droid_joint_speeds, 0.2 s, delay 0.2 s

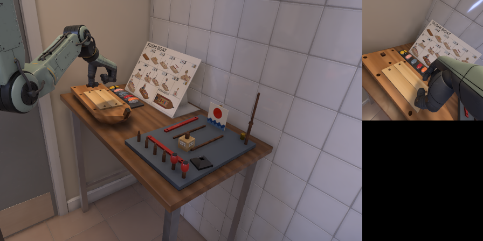R joints -61 -4 114 -12 -72 29, 326 409 980, -5 12 -99, 83 56 2, 14, tips 22 33 129, 23 78 131, 8 52 90, -13 49 80. Torso joints 820. Base. Camera 230 -644 1372, 37 80 -46, 92 -37 10

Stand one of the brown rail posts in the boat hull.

[0.79, -0.21, 0.17, 0.77, -0.01, -1.29, 0.91, 0.000, 0.006, -0.002, 0.000, 0.000, 0.000, -0.003, 0.000, -0.001, 0.000, 0.000, 0.000, 0.000, 0.000, 0.000, 0.00]
